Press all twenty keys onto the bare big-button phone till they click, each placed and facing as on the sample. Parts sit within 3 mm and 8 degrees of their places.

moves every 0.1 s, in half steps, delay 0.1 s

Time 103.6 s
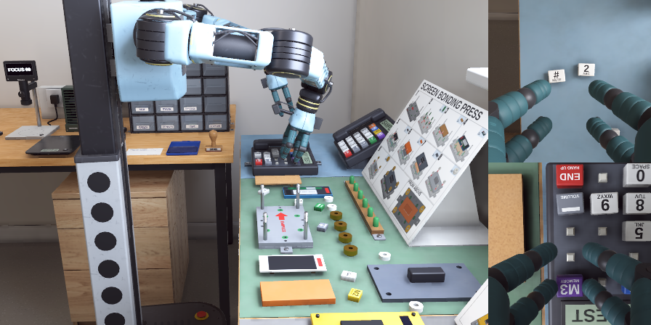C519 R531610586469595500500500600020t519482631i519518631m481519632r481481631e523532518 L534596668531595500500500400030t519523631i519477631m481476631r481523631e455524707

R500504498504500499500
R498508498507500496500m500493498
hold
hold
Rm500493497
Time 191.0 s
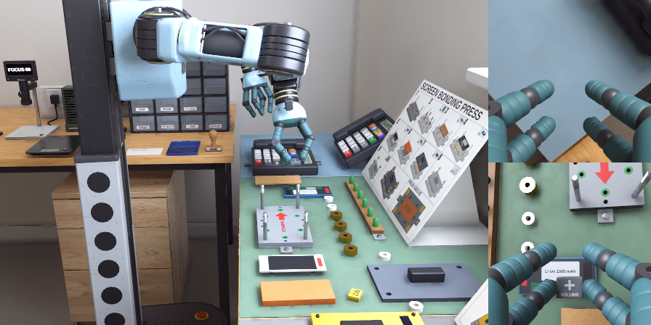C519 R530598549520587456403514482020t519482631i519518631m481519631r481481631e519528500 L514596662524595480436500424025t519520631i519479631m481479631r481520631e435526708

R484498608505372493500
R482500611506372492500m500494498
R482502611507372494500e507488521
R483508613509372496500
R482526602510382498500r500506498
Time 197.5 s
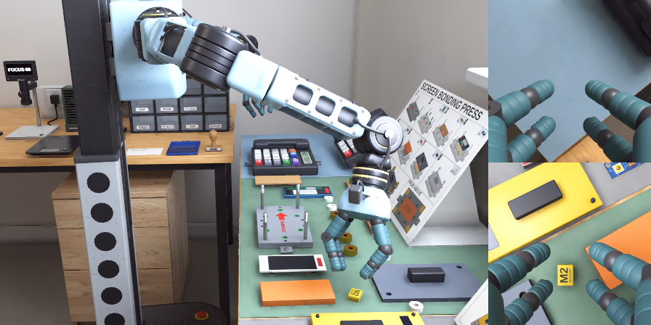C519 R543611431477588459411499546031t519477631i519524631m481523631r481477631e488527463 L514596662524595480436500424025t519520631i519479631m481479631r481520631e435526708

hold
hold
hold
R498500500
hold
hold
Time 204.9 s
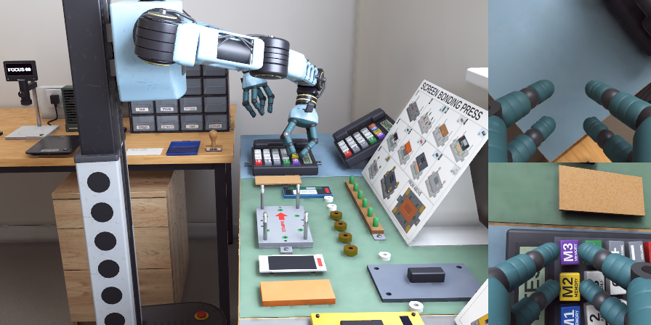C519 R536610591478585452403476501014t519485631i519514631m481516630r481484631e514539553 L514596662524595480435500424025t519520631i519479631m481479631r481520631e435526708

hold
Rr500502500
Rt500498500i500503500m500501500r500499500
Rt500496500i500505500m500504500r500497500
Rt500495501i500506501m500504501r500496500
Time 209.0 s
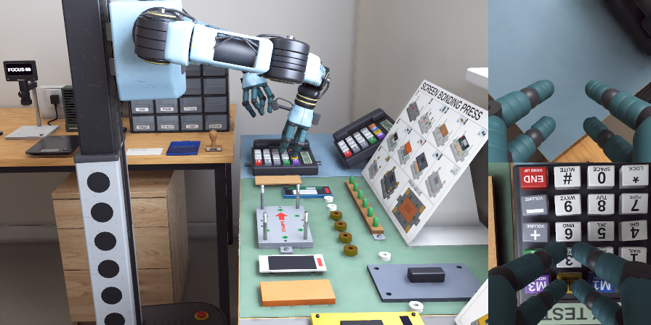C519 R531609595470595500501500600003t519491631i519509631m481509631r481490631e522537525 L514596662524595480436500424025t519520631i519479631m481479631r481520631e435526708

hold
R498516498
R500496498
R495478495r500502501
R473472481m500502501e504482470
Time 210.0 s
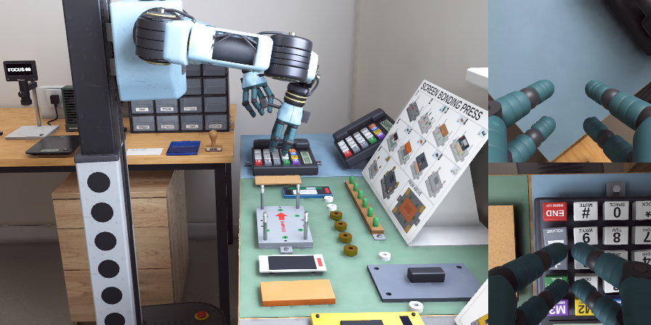C519 R522607589470595500501500600003t519491631i519509631m481510631r481491631e522535517 L513596662524595480435500424025t519520631i519479631m481479631r481520631e435526708

R490526492
R497530497
R497524497
R497520497
R497506497
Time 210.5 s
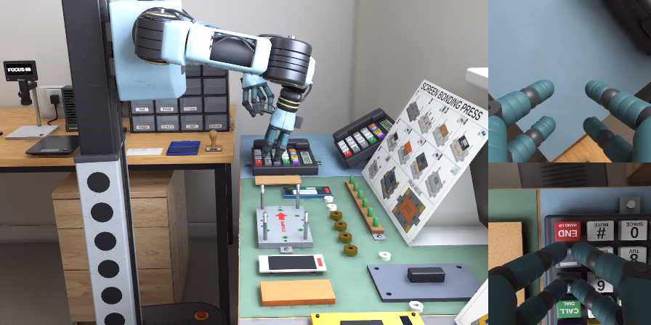C519 R518609587470596500501500600003t519491631i519509631m481509631r481490631e522536514 L513596662524595480436500424025t519520631i519479631m481479631r481520631e435526708

R499492496m500501501
R499488496
hold
hold
R496496499
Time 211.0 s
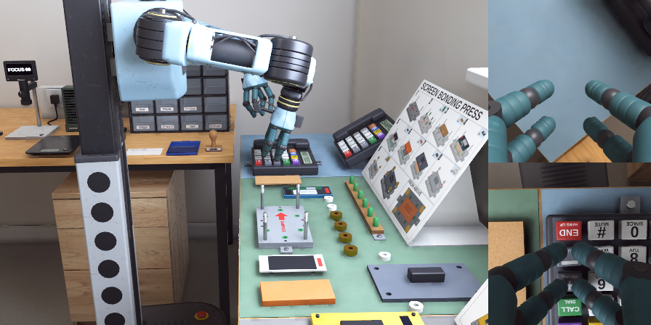C519 R518608587469595500500500600003t519491631i519509631m481510631r481490631e522536514 L514596662523595480435500424025t519520631i519479631m481479631r481520631e435526708

hold
Rm500499500
R500486498t500488500i500512500m500511500r500488500
R498462498t500476500i500524500m500523500r500476500
R494442501t500466500i500534500m500534500r500466500e504470499
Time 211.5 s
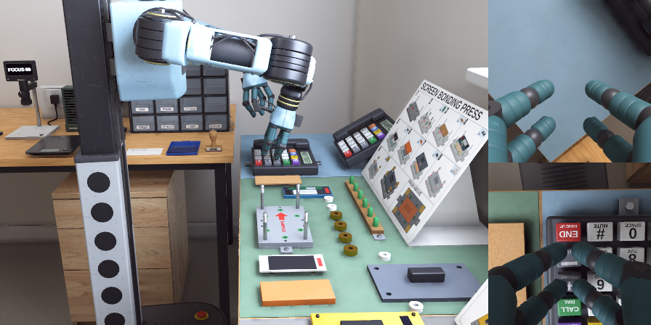C519 R518607587469595500500500600013t519485631i519514631m481514632r481486632e522535514 L514596662524595480436500424025t519520631i519479631m481479631r481520631e435526708

R487432505501500494500t500469500i500533500m500533500r500468500e504462501
R476432514500500490500m500523499r500478499e505458505
R467438524500500484500r500488499
R456450533499500480500i500505499
R449462538500500473500
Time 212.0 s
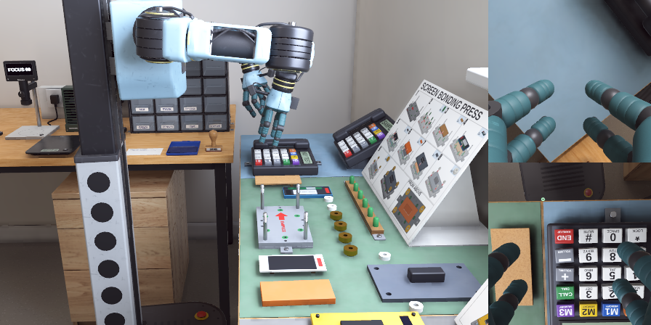C519 R515594590476597500501500600083t519450631i519549632m481549631r481451631e523527515 L514596662524595480436500424025t519520631i519479631m481479631r481520631e435526708

R442474544500500471500
R439486547501500469500
R447492539501500475500
hold
R483498508
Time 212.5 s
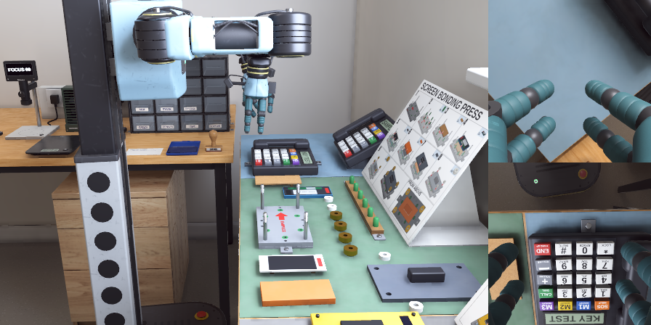C519 R504590599495600499501501600085t519450631i519550631m481550631r481450631e523522526 L514596662524595480436500424025t519520631i519479631m481479631r481520631e435526708

R496500501502500498500
R498500498
hold
hold
hold
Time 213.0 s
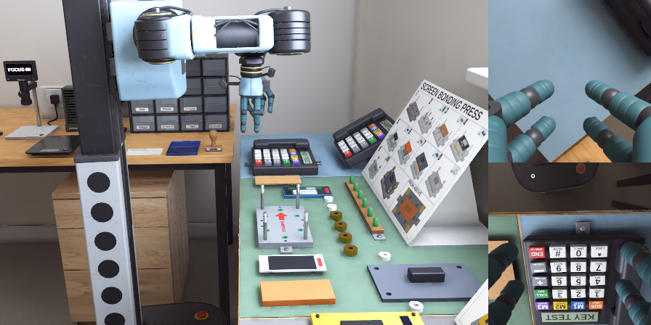C519 R503590599497600500501500600085t519450631i519550631m481550631r481450631e523522526 L514596662524595480435500424025t519520631i519479631m481479631r481520631e435526708

hold
R499500496
R499498494
hold
R499498496
hold
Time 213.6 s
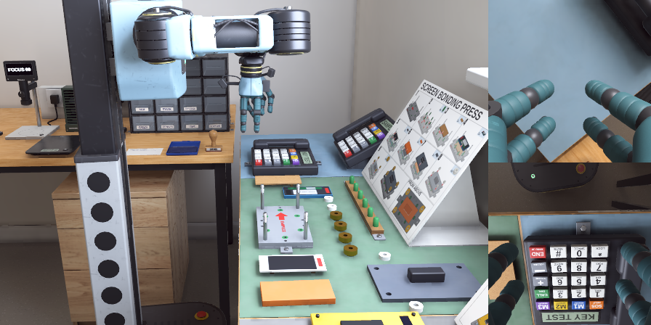C519 R503590599497600500501500600085t519450631i519550631m481550631r481450631e523522526 L514596662524595480435500424025t519520631i519479631m481479631r481520631e435526708

hold
R505500497500500502500t500504500i500495500m500495500r500504500
R511500495501500506500
R517498494500500508500t500504500i500495500r500504500
R519498494500500508500t500504500i500495500m500495500r500504500
R519498494499500506500t500504500i500495500m500495500r500504500
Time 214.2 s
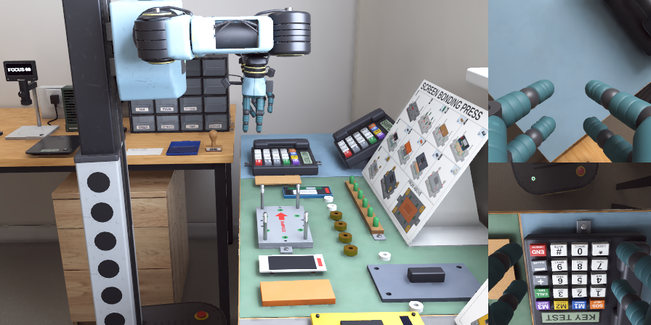C519 R506590598493600500501500600075t519454631i519545631m481546631r481454631e524523524 L514596662524595480436500424025t519520631i519479631m481479631r481520631e435526708

R519498494499500506500t500504500i500495500m500495500r500505500
R519498494499500506500t500504500i500495500m500495500r500505500
R521498493500500508500t500505500i500495500m500495500r500505500
R521498493502500508500i500495500m500495500r500505500
R521498493502500508500t500505500i500495500m500495500r500505500
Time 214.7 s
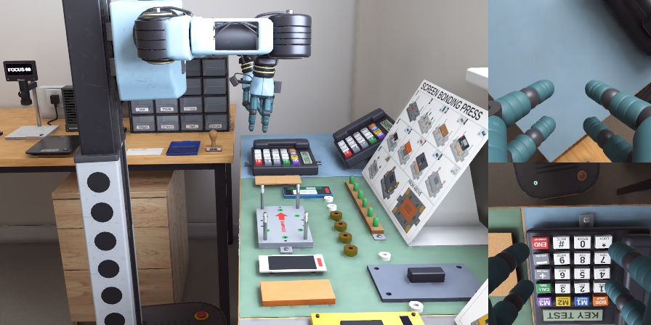C519 R510590598488599500500500600063t519460631i519539631m481539631r481460631e524524523 L514596662524595480435500424025t519520631i519479631m481479631r481520631e435526708

R519498494502500508500t500505500i500495500m500495500r500505500
R519500494500500508500t500505500i500495500m500495500r500505500
R519500494499500506500t500505500i500495500m500495500r500505500
R519500494499500506500t500505500i500495500m500495500r500505500
R517502494499500506500t500505500i500495500m500495500r500505500e500502500
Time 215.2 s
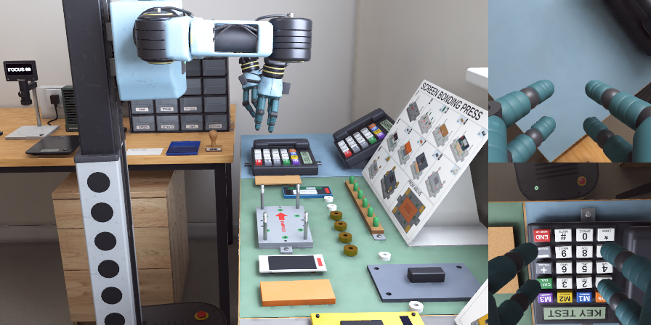C519 R514590597483598500500500600050t519467631i519533631m481533631r481466631e523525521 L514596662524595480435500424025t519520631i519479631m481479631r481520631e435526708

R515506494499500506500t500505500i500495500m500495500r500505500e500500500
R515510494t500505500i500495500m500495500r500505500
R513512495501500504500t500505500i500495500m500495500r500505500
R513512495501500504500t500506500i500495500m500494500r500506500
R513512495501500506500t500506500i500495500m500494500r500506500
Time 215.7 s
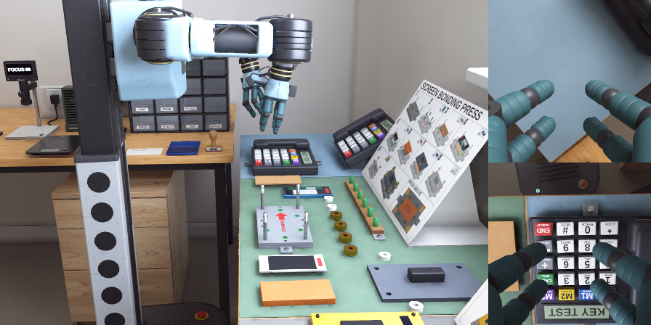C519 R518592596478598500500500600034t519475631i519525631m481525631r481474631e523526521 L514596662524595480435500424025t519520631i519479631m481479631r481520631e435526708

R513512495501500506500t500506500i500495500m500494500r500506500
R513512495501500506500t500506500i500495500m500494500r500506500
R513510495499500504500t500506500i500495500m500494500r500506500
R513510495499500504500t500506500i500495500m500494500r500506500
R511512495499500504500t500506500i500495500m500494500r500506500
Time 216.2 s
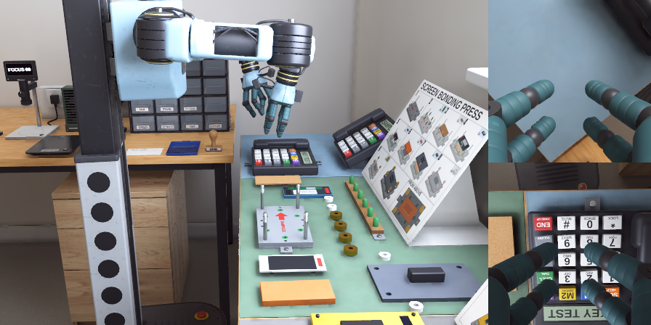C519 R521594595474597500500500600018t519485631i519518631m481517631r481482631e523528521 L514596662524595480435500424025t519520631i519479631m481479631r481520631e435526708

R513512495501500506500t500506500i500495500m500494500r500506500
R513512495i500495500m500494500r500506500
R513512495501500504500i500495500r500505500
R509514496i500497500m500499500r500502500
R505516497i500496500m500499500r500502500
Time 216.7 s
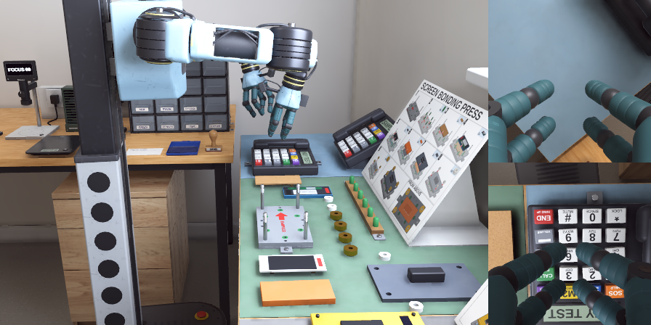C519 R523597595471596500500500600005t519490631i519512631m481510631r481489631e523530521 L514596662524595480436500424025t519520631i519479631m481479631r481520631e435526708

R502516498500500502500
R500516498i500498500
R499516496
R499516496
R500518498
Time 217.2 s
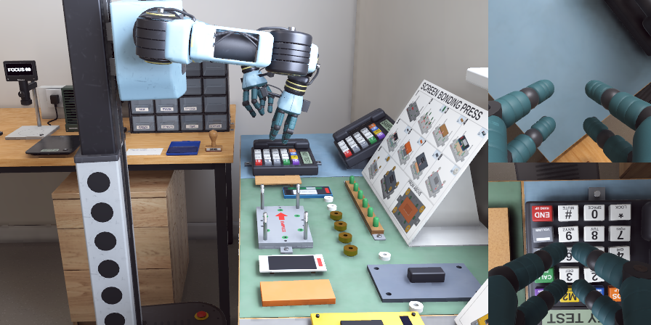C519 R524600595470595500500500600003t519491631i519509631m481510631r481490631e523532521 L514596662524595480436500424025t519520631i519479631m481479631r481520631e435526708

R500518498
R500518498
R502516498
R502516498500500500500
R502516498
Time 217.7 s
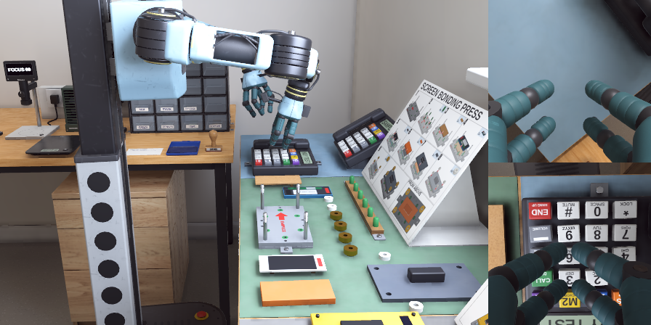C519 R524604595470595500500500600003t519491631i519509631m481509631r481491631e523534522 L514596662524595480436500424025t519520631i519479631m481479631r481520631e435526708

R500518498
R499518496500500502500
R499520496
R500518498
R500516498
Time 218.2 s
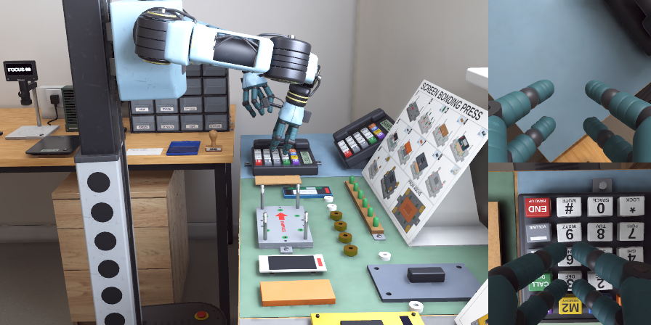C519 R525608594469595500500500600003t519491631i519509631m481509631r481491631e522537523 L514596662524595480436500424025t519520631i519479631m481479631r481520631e435526708

R498512498
hold
hold
hold
R498518498
R498530498
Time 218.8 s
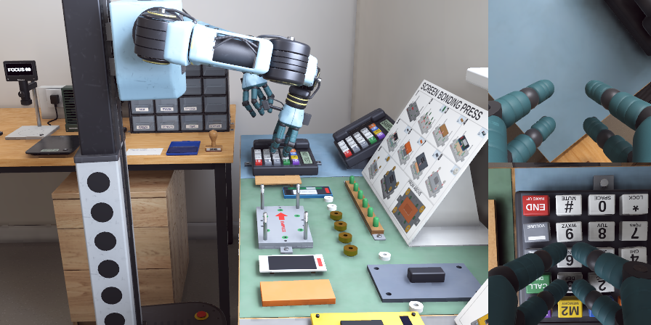C519 R525609595469595500500500600003t519491631i519509631m481509631r481491631e522537523 L514596662524595480436500424025t519520631i519479631m481479631r481520631e435526708

R498532498e498508509
R497526497r500501500e499504506
R499508496e500500502
R499492496
R499488496
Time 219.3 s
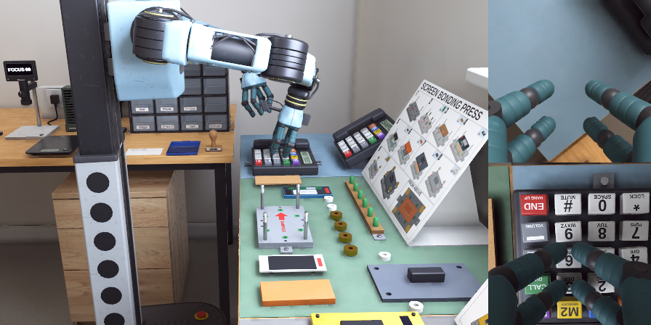C519 R525610595471596500500500600003t519491631i519509631m481509630r481490630e522536523 L513596662524595480436500424025t519520631i519479631m481479631r481520631e435526708

Rm500501501r500502501
Rr500501501
hold
Rr500499500
hold
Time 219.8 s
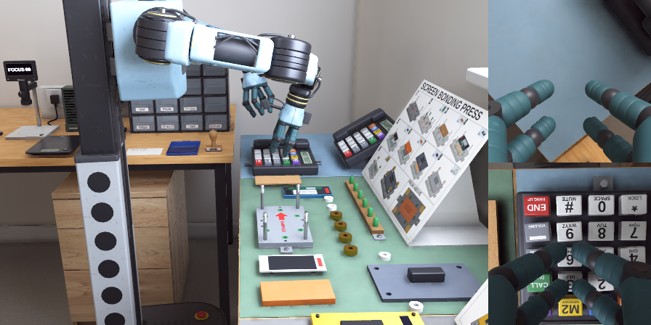C519 R524608594469595500500500600003t519491631i519509631m481510631r481491632e522536523 L514596662524595480435500424025t519520631i519479631m481479631r481520631e435526708

R500486498t500489500i500511500m500511500r500488500
R498460498t500477500i500523500m500523500r500477500
R490438500500500498500t500467500i500534500m500533500r500466500
R480426501501500494500t500468499i500533499m500533499r500467499
R466430504499500488500t500479499i500523499m500523499
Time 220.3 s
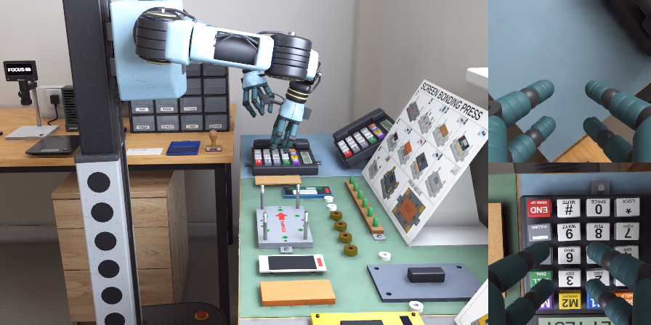C519 R524603595469595500500500600041t519470632i519527632m481527632r481473632e523534522 L514596662524595480435500424025t519520631i519479631m481479631r481520631e435526708

R450438507500500482500e505454493
R437450510499500478500
R427464513500498473500
R421476514500498473500
R417488513500500471500
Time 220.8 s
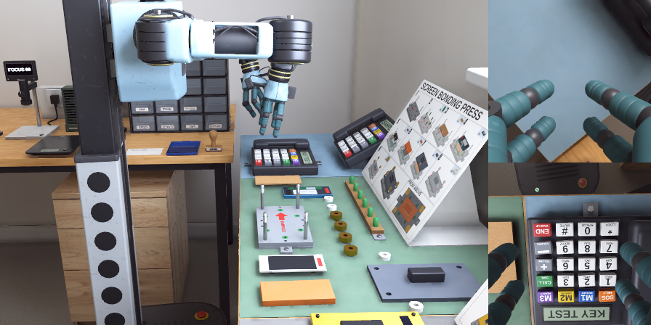C519 R515592597482598500500500600084t519450631i519550631m481550631r481450631e523525521 L514596662523595480435500424025t519520631i519479631m481479631r481520631e435527708

R430496510501500477500
R454498504501500485500
hold
hold
hold
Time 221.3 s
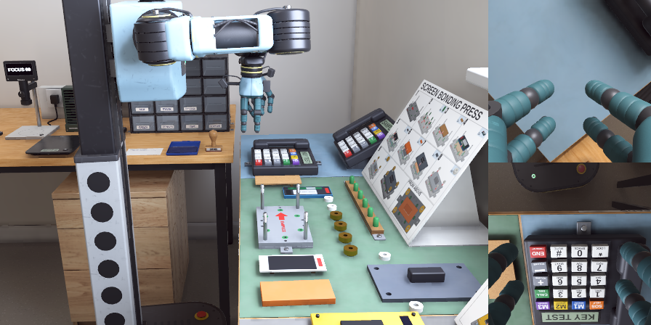C519 R503590599497600500500500600084t519450631i519550631m481550631r481450631e523522526 L514596662524595480436500424025t519520631i519479631m481479631r481520631e435527708

hold
hold
hold
hold
R500500498
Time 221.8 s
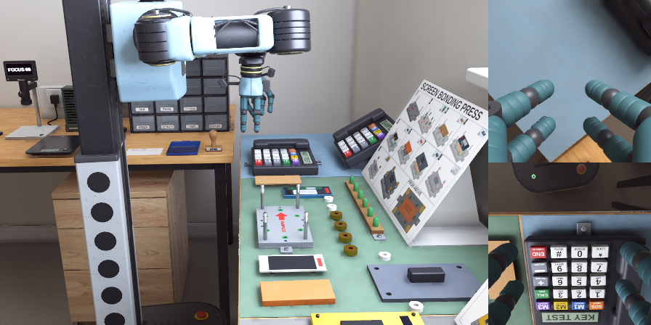C519 R503590599496600500500500600084t519450631i519550631m481550631r481450631e523522526 L514596662524595480435500424025t519520631i519479631m481479631r481520631e435527708

hold
hold
hold
hold
hold
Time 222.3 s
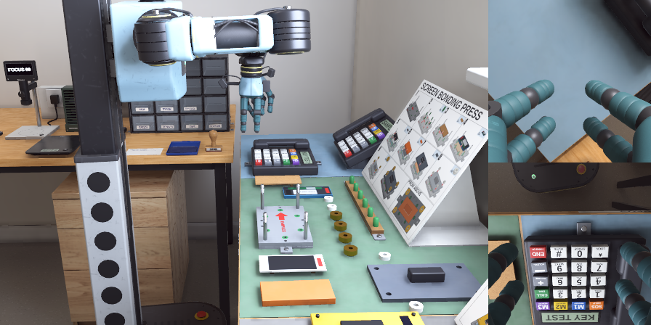C519 R504590599496600500500500600084t519450631i519550631m481550631r481450631e523522526 L514596662524595480436500424025t519520631i519479631m481479631r481520631e435527708

done
